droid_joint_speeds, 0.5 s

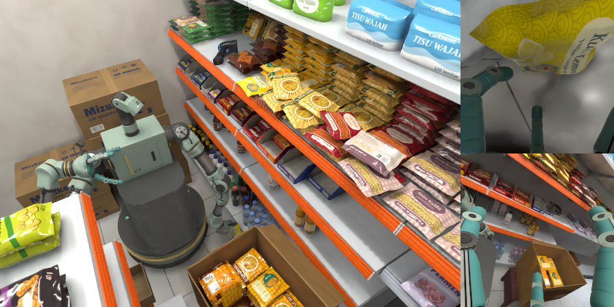R joints 70 41 6 143 -96 86 -85, 282 -113 989, 26 96 -7, 97 -26 3, 142, tips 0 -82 147, 71 41 147, -71 41 147. L joints 35 23 -130 57 -149 53 73, 218 350 58, -9 39 -91, 100 5 -7, 119, tips 0 112 126, 39 -23 147, -39 -23 147. Torso joints 9. Camera 1256 -80 1764, -67 32 -67, 48 88 -7

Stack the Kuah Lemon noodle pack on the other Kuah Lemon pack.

[0.00, 0.00, 0.00, 0.00, 0.00, 0.00, 0.00, 0.00, 0.000, 0.000, 0.000, 0.000, 0.000, 0.000, 0.000, 0.000, 0.000, -0.08, -0.05, 0.04, -0.21, 0.11, -0.10, -0.11, 0.16, 0.000, 0.000, 0.000, 0.000, 0.000, 0.000, 0.000, 0.000, 0.000, 0.000]
